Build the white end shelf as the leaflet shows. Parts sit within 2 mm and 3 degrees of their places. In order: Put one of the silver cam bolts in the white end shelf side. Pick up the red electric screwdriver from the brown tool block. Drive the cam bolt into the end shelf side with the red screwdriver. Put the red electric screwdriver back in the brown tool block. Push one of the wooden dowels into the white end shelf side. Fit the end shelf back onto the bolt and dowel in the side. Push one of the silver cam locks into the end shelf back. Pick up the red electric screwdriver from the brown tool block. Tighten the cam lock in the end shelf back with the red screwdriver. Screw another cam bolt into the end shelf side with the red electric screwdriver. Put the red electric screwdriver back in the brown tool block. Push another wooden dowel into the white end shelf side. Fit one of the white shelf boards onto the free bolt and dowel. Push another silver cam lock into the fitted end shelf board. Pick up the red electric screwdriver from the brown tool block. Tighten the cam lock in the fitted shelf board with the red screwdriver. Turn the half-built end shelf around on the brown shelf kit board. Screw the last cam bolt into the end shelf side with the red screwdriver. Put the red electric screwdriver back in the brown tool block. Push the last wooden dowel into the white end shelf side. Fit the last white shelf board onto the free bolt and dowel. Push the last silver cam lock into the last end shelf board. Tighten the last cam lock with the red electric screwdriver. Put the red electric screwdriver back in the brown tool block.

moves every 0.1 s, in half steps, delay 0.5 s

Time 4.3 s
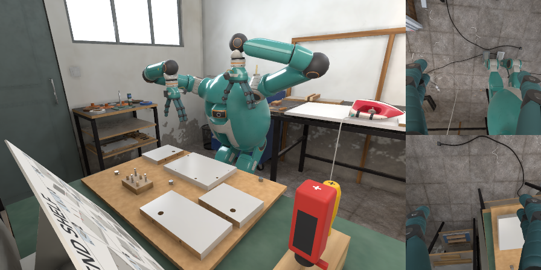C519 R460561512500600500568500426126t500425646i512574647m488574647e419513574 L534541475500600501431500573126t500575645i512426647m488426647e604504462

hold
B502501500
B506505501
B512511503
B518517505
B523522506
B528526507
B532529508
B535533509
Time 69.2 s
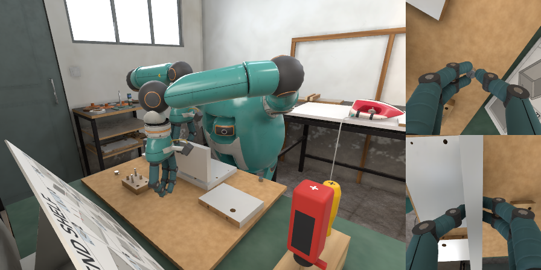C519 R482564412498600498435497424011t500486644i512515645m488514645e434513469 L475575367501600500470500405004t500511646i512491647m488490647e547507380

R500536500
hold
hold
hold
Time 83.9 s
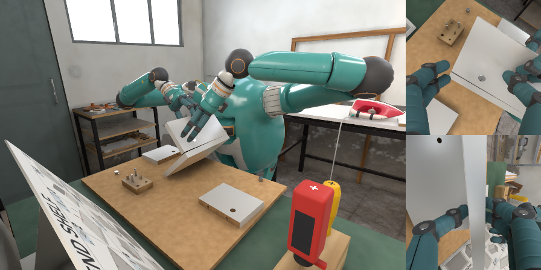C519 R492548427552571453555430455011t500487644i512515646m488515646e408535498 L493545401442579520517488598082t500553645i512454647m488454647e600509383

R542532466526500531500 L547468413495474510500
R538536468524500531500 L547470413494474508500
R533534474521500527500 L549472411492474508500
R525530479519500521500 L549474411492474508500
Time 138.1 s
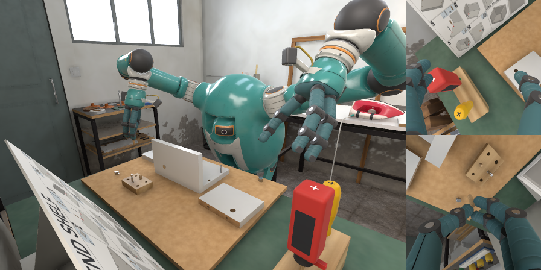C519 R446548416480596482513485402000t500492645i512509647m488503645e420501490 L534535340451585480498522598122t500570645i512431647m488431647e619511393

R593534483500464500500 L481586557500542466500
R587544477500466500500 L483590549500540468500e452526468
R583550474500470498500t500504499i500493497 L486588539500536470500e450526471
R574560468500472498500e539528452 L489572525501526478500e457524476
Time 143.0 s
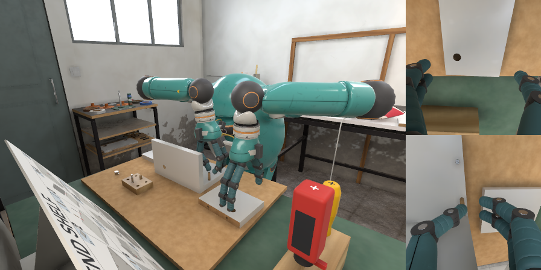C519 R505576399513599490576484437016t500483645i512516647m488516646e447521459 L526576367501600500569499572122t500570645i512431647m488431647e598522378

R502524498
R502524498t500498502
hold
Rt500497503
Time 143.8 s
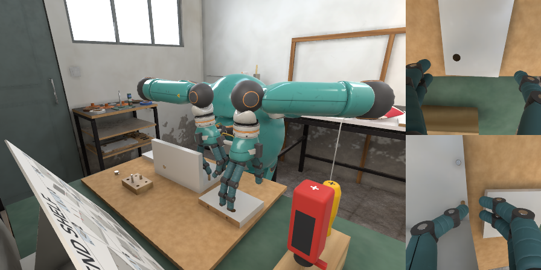C519 R505578399512599490576485437014t500485644i512516647m488516646e447521459 L526576367501600500569499572122t500570645i512431647m488431647e598523378

L500542496
Rt500494503 L500540496
L500536496
L500532496
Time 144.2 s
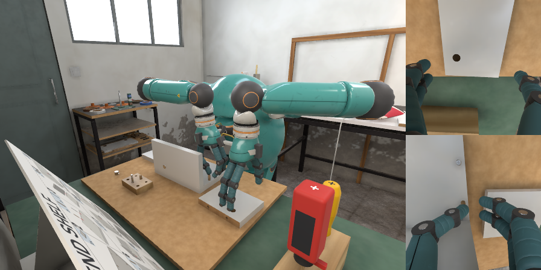C519 R505578399512599490576485437014t500485645i512516647m488516646e447521459 L526579367501600500569500572122t500570645i512431647m488431647e598523378

Rt500494504 L500520498
hold
Rt500493503
Rt500493503 L500502498
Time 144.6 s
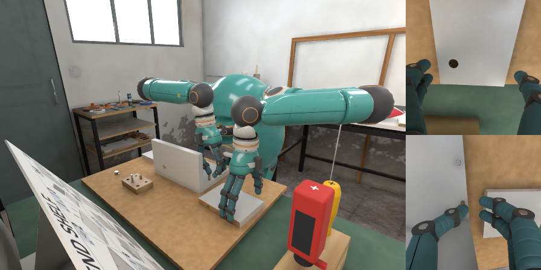C519 R505578399512599490576485437014t500484645i512516647m488516646e447521459 L526586367501600500569499572122t500570645i512431647m488431647e598526378

hold
hold
Rt500493503 L500502496
hold
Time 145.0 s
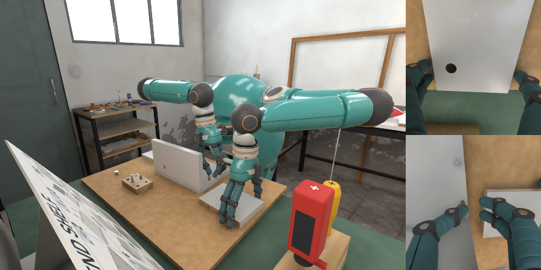C519 R505578399512599490576485437015t500484646i512516647m488516646e447521459 L526588367501600500569499572122t500570645i512431647m488431647e598527378

Rt500492502
hold
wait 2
Lt500492500i500508500m500508500
Lt500488500i500511500m500511500
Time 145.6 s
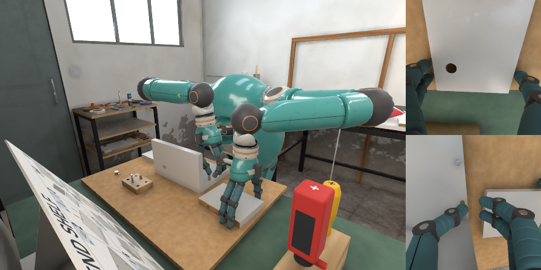C519 R505578399512599490576485437016t500483645i512516647m488516646e447521459 L526589366501600500569499572122t500570645i512431647m488431647e598527378

Rt500492503 Li500510500m500510500
Lt500495502i500503501m500503501
Rt500492504 Lt500481503i500512503m500513503
Lt500467502i500524503m500524503
Lt500465500i500526502m500527502
Lt500463498i500529500m500529500
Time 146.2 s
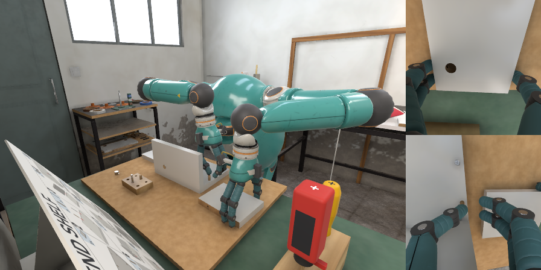C519 R505578399512599490576485437016t500483645i512516647m488516646e447521459 L526589366501600500569499572106t500562645i512439647m488439647e598527378

Lm500529500
hold
hold
R500508500t500483502i500508500m500508500
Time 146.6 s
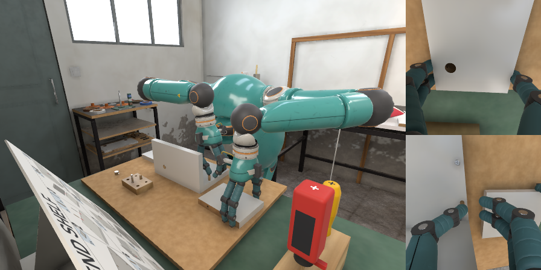C519 R505578399512599490576485437016t500483646i512516647m488516646e447521459 L526588367502600500569499572103t500560647i512440648m488440647e598527378

R498494500t500479502i500510500m500510500 Lt500465499i500527501m500528501
R496478502t500478501 Lt500467499i500526501m500527501
R496460504498500498500t500498499 L500498500i500525501m500526501
R490446509494502492500t500507498 L500482500t500468499i500524501m500525501
R483432513487502485500t500509499 L502462498502498500500t500469499
R473420519483502481500e438472545 L510450497508486502500
R469414524481500479500e435472554 L518450497516472501500
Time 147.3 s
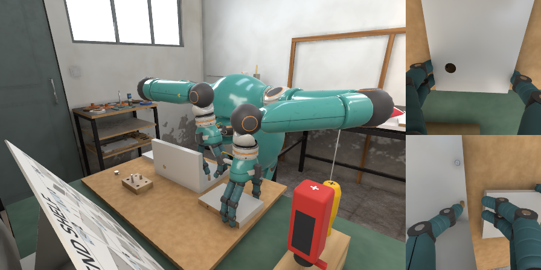C519 R505577399512599491576485437038t500467648i512523647m488523646e446520459 L526589366502600500569499572103t500560646i512440648m488440647e598527378

R467410526481500477500 L522456499522460501500t500470500i500523501m500524501
R465414526483502477500 L518464503526454501500
R463416526483502477500 L511470509528452501500t500471500i500522501m500523501
R463414526481502477500 L505466514528452503500
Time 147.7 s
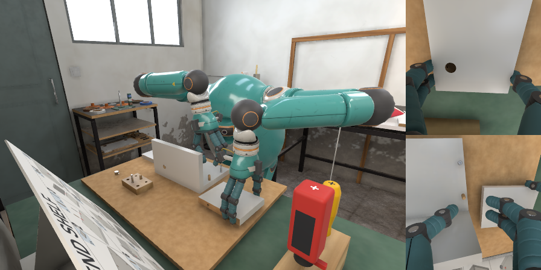C519 R502564401519597484574475438038t500471646i512526647m488526646e438515465 L526583366501600501568498573103t500561646i512440648m488440647e599525378

R465416528479500475500 L501466522528452503500
R467426526481500475500e455504558 L497466526528452501500t500472500i500521501m500522501
R475444519483500479500 L492464530528452501500
R483464511487502483500 L488462535528452503500
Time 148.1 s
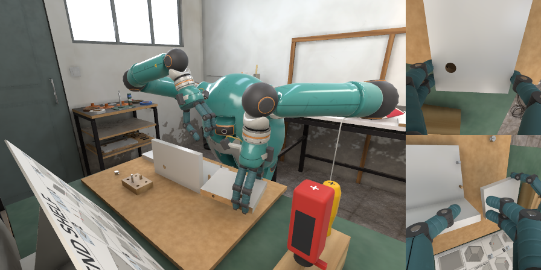C519 R494543407536588468567452443036t500472646i512526647m488526646e425513478 L530574367497598520539483591103t500561646i512440648m488440647e602522380

R492482504491500490500 L484460539528452503500
L480458545528452503500
L475454555528452501500
L469452562528452501500
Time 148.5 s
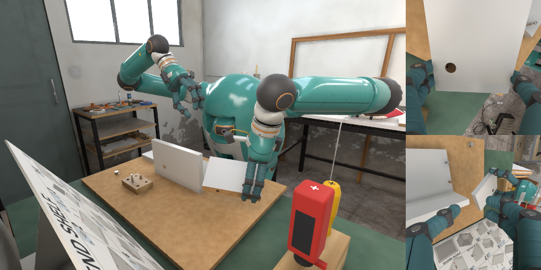C519 R488526412550575456556434451036t500473646i512526647m488526646e415513490 L529566373486592536505464593104t500560646i512440647m488440647e605520382

L462448570526454503500
L456446574524458503500
L454446577520464501500
L456452570518470501500
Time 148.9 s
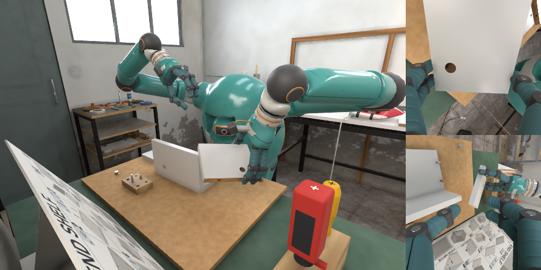C519 R487524412553571453554429454036t500473646i512526647m488526646e413515492 L525558381471585545477449583104t500560646i512440647m488439647e610517385

L465462556514476501500t500474500i500521501m500522502
L474474539510484501500
L485488521506492502500
L494496506
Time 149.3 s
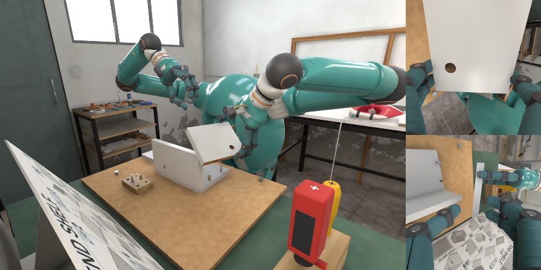C519 R487524412553571453554429454036t500473646i512526647m488526646e414515492 L515545399454575547452434558104t500560646i512440647m488439647e613514387

hold
hold
L502500500
R502502500500502498500
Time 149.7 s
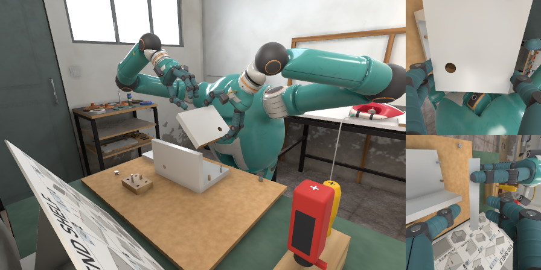C519 R487524412553571453554429454036t500473646i512526647m488526646e414515492 L508540408448571546446430546104t500561646i512440647m488440647e611514387

R510514491502504496500
R519528483504504496500
R525536479
R525534477502502498500
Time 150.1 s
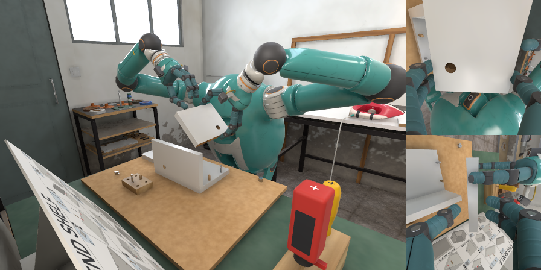C519 R487524412553571453553429454036t500473646i512526647m488526646e414515492 L508540408447571547446430546104t500560646i512440647m488440647e611514387

R523532481
R519526483
R513516489
hold
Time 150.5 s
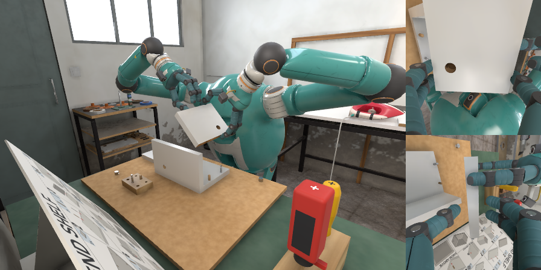C519 R491530409553570453551429451036t500473646i512526647m488526646e415517489 L508540408447571547446430546104t500560646i512440647m488440647e612514387

R500500500
hold
Rt500505500i500495500m500496500
Rt500513500i500488500m500488500
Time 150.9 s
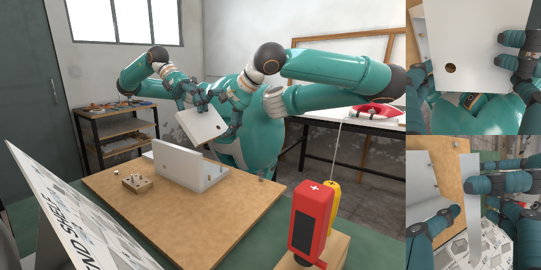C519 R495534406554570453550429450036t500473646i512526647m488526646e417519485 L508540408447571547446430546104t500560646i512440647m488440647e612514387

Rt500513499i500488500
Rt500507499i500492500m500489500
Rt500503500i500494500m500495500
Rt500507497i500495498m500496498
Rt500519491i500487494m500488494
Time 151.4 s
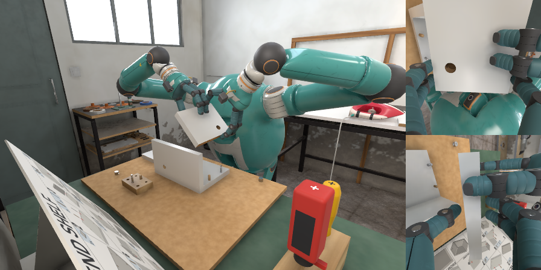C519 R495534406554570453550429450022t500480646i512519647m488519647e417519485 L508540408447571547446430546104t500560646i512440647m488440647e612514387

Rt500528485i500480490m500481491
Rt500526486i500481491
Rt500527486i500479491m500480491
Rt500527485i500479490
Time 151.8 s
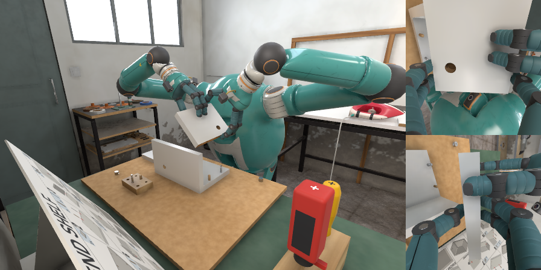C519 R495534406554570453550429451015t500483646i512515647m488515647e417519485 L508540408447571547446430546104t500560646i512440647m488440647e612514387

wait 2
L500500500t500487501i500510501m500511501
Lt500499500i500500501m500500501
Lt500501500i500498500m500498500
Lt500502500i500498500m500497500
Lt500503500i500497500m500497500
Lt500507500i500494500m500494500
Lt500506500i500494500m500496500
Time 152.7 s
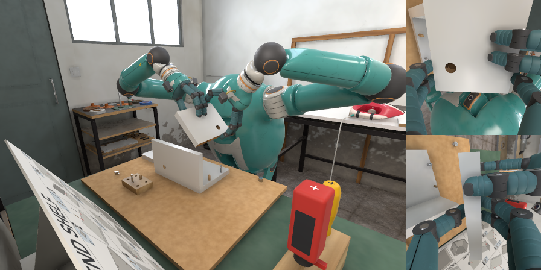C519 R495534406554570453550429451012t500485645i512514646m488514646e417520485 L508540408447571547446430546105t500561646i512440647m488439647e612514387

Ri500478490m500479490 Lt500503500i500498500
hold
Li500501499
Li500500499
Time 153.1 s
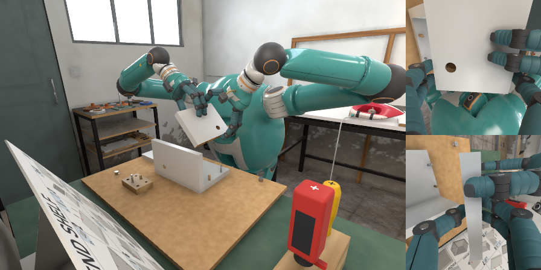C519 R495535406554570453550429450012t500486645i512514646m488514646e417520485 L508540408447571547446430546112t500565645i512436647m488435647e612514387

hold
L506492494
L517478485
L525468479
L525466479
L519474483
L510488491
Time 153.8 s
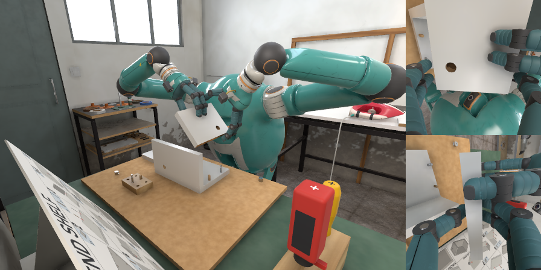C519 R495534406553570453550429450012t500486645i512514646m488514646e417519485 L509539407447571547446430546120t500569645i512432646m488432647e612514387

hold
hold
hold
hold
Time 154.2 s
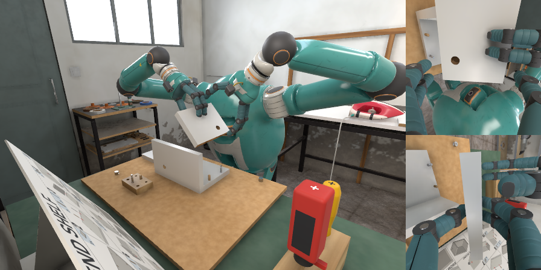C519 R495534406553570453550429450012t500486645i512514646m488514646e417519485 L513533403447571546446430546120t500569645i512432646m488432647e614512389

L500500502
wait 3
B498498505
B492494519
B485489537
B479485549
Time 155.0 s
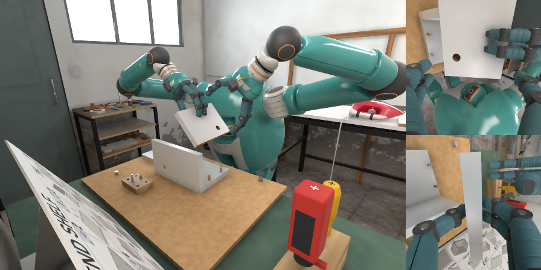C519 R495534406553570453550429450012t500486645i512514646m488514646e417519485 L514532403447571547446430546120t500569645i512432646m488432647e615512390

B479485550
B483488541
B491493523
L496502494500500500500
hold
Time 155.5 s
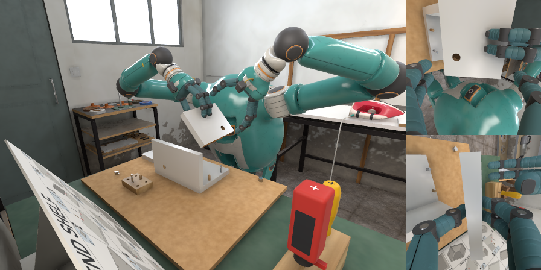C519 R505535408558570459554429455012t500486645i512514646m488514646e420519480 L524532408443571541442430541120t500569645i512432646m488432647e626512404

hold
hold
hold
hold
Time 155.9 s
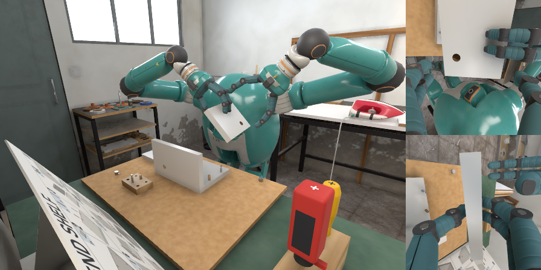C519 R514534413561570463558429460012t500486645i512514646m488514646e423519477 L533532413440571536439430536120t500569645i512432646m488432647e635512417

hold
R495516512 L519492489502490494500t500495500i500506500m500504500
R487536527500500502500 L539486478503478486500t500488500i500512500m500511500
R478554539502500502500 L553492471503466480500t500489500i500512500m500511500
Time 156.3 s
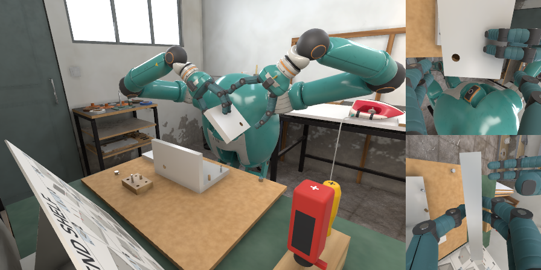C519 R513534412561570463558429460012t500486645i512514646m488514646e423519477 L532532413440571536439430537120t500569645i512432646m488432647e634512417

R472566546504500506500 L554506469505458474500t500492500i500512500m500510499
R468570540509502514500 L549522471504452470500t500495500i500512500m500511500
R469562526515504523500 L541534474504452470500t500495500i500512500m500511500
R480538499524504533500 L535546478504452470500t500494500i500512500m500512500
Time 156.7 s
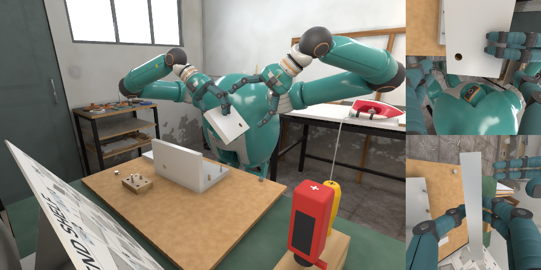C519 R512538414560571463558429460012t500486645i512514646m488514646e420521479 L537531410441574533433432531109t500564646i512438647m488437647e636511419

R495512474528506541500e561442445 L529552482506452470500t500493500i500512500m500512500
R506498460528506545500e588434429 L523558485506450470500t500492500i500512500m500512500
R512496455528506543500e600440431 L517562489504450470500t500491500i500512500m500512500
R516502457528506541500 L510570493504452470500t500491500i500512500m500512500
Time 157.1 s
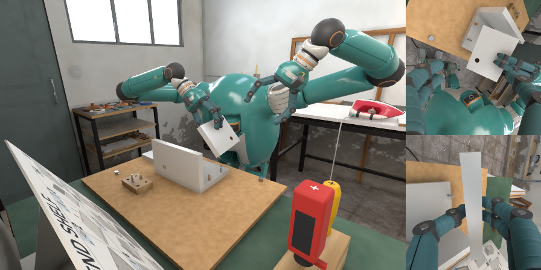C519 R505554423550581469565441453012t500486645i512514646m488514646e416525484 L548536403450586515413450499083t500554646i512455646m488452647e641509426

R518506461524506539500 L502574498504452470500t500491500i500512500m500512500
R518514469518504531500 L494584502506450470500t500489500i500512500m500512500
R515514475513504523500 L486590507506450472500t500488500i500505500m500511500
R507508486t500526486i500478489m500478489 L475594513505454474500t500488500i500505500m500506500
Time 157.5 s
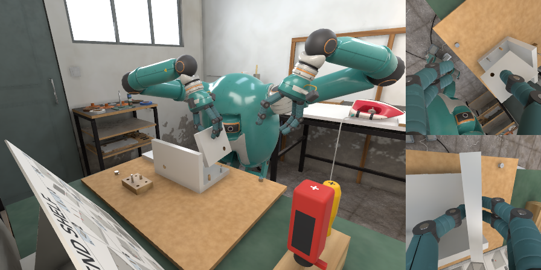C519 R505555414521597487576475440012t500486645i512514646m488514646e433513470 L553549400468595503411471464059t500544646i512469647m488466647e640509425

R502502496 L465592518503460476500t500487500m500504500e430552430
L465572520503472482500t500496499i500503499m500504499
L473548517501482490500t500488496i500511497m500511497
L487524511t500497499i500501499m500502499
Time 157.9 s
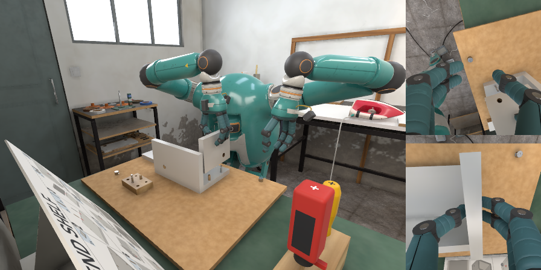C519 R508557409500600500577500436012t500486645i512514646m488514646e453509460 L552568401489599499425491434034t500531646i512480647m488480647e633515414

L496508504500498498500t500489497i500506498m500506498
L500500500t500501502i500495502m500495502
Lt500499500i500500501m500499500
Lt500504502i500495501m500495501
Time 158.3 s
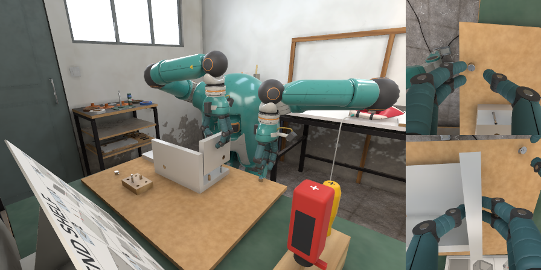C519 R508557409500600500577500436011t500486645i512514646m488514646e455509460 L546581404500600500438500422020t500522645i512485646m488485646e620525403

Lt500502501i500497501
R500498500500500502500 Lm500497501
hold
hold
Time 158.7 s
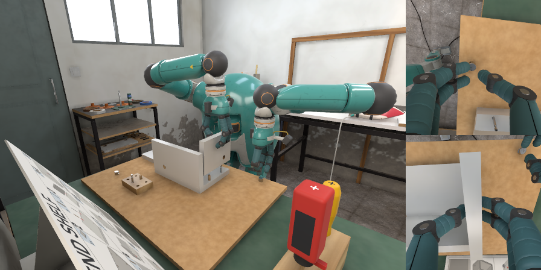C519 R508557409500600500577499436011t500486645i512514646m488514646e454509460 L546582405501600500439501421014t500517644i512485646m488486646e619526402

hold
hold
hold
hold
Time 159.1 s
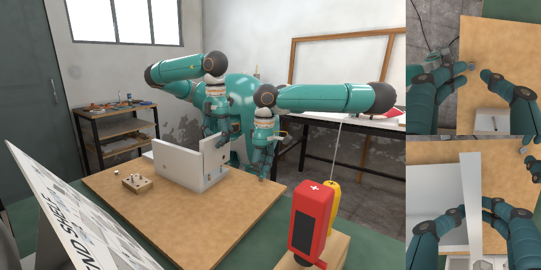C519 R508557409500600500577500436011t500486645i512514646m488514646e455509460 L546582405501600500439501421019t500518645i512483647m488483646e619526402

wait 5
R502498498
hold
R500498500
hold
L500502500
R500500500 L500516500500502502500
L500530502502504502500
L500532502
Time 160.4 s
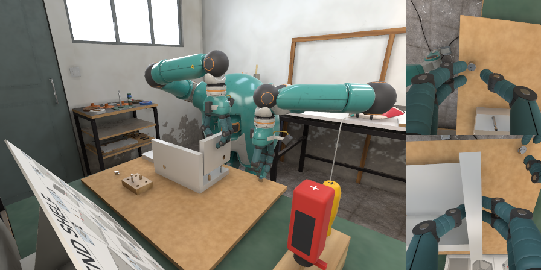C519 R508557408500600500577500436011t500486645i512514646m488514646e455509460 L546582405501600500439501421019t500519645i512483647m488483647e619526402

L498526500
Ri500477488 L498514500
L500504500
hold
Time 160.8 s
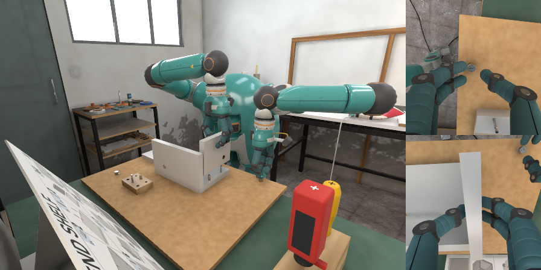C519 R508557408500600500577500436011t500486645i512514646m488514646e455509460 L546586405501600501437501422019t500519645i512483647m488483647e620527402

hold
Rm500477489
Rt500527486
hold
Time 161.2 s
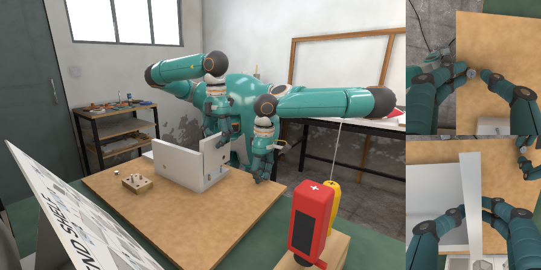C519 R508557408500600500577500436011t500486645i512514646m488514646e455509460 L546589405501600501437501422019t500519645i512483647m488483647e620528402

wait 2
Lt500495500i500506500m500505500
hold
Lt500495500i500506500m500505500
Lt500495500i500506500m500505500
Lt500495500i500506500m500505500
Lt500501500i500506499m500505500
Lt500498499i500503499m500502499
L500500498t500495498i500502498m500503498
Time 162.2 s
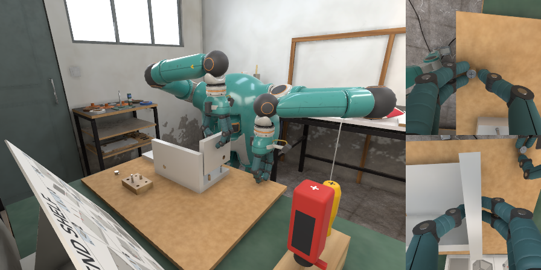C519 R508557408500600500577500436011t500486645i512514646m488514646e455509460 L546589405501600501437501422008t500513645i512488647m488488647e620528402

hold
L500500500t500494498i500503499m500503499
Lm500504498
hold
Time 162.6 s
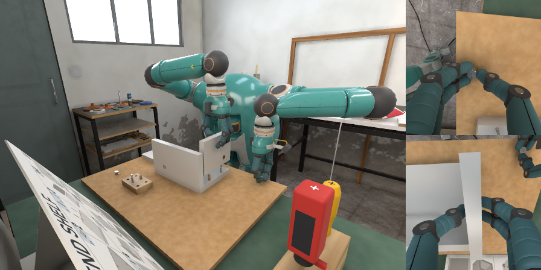C519 R508557408500600500577500436011t500486645i512514646m488514646e455509460 L546588405501600501437501422005t500513646i512492647m488490647e620528402

Lm500505498
L500494500
L500486500
L506476496498504500500
